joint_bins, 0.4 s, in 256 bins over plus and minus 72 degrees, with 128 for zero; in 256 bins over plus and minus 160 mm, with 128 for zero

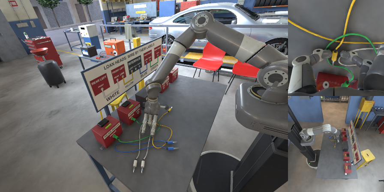R joints 20 61 41 102 -69 42 -61, 594 134 6, 3 9 -100, -23 97 8, 23, tips 0 -24 158, 30 125 157, 0 23 161, -30 125 157. Torso joints 867. Base. Camera 286 685 679, 44 -69 -58, -87 -49 -8

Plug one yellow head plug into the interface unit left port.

128 128 128 128 128 128 128 17 128 132 126 128 128 128 128 123 128 128 128 128 128 128 128 128
